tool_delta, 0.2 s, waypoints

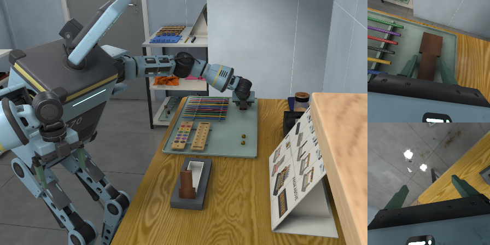R -371 571 853, 0 100 0, 71 0 70, 110. L 280 782 1761, 13 71 69, 98 -1 -18, 56. Base. Camera 804, -2 45 90, 100 5 0

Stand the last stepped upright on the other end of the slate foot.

L500500500500500500460 B500500500
